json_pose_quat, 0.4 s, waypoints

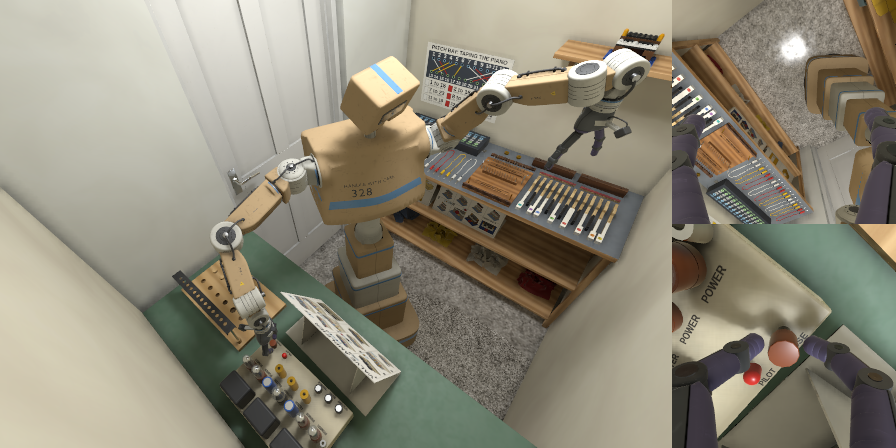R 348 -513 91, 0 0 -100, -90 44 0, 31, tips 0 -24 146, 0 24 147. L 388 436 648, 0 0 -100, 0 -100 0, 126, tips 0 75 146, 0 -74 147. Base. Camera 880 -359 1227, -65 16 -74, 31 95 -7
{"right": {"position": [0.348, -0.513, 0.091], "rotation": [0.000, 0.532, -0.847, -0.002], "gripper": 0.031, "thumb": [0.000, -0.024, 0.146], "index": [0.000, 0.024, 0.147]}, "left": {"position": [0.388, 0.436, 0.648], "rotation": [0.001, -1.000, 0.001, 0.000], "gripper": 0.126, "thumb": [0.000, 0.075, 0.146], "index": [0.000, -0.074, 0.147]}, "base": [0.000, 0.000, 0.000]}

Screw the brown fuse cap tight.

{"right": {"position": [0.349, -0.513, 0.091], "rotation": [0.000, 0.846, -0.532, -0.001], "gripper": 0.032, "thumb": [0.000, -0.024, 0.147]}}
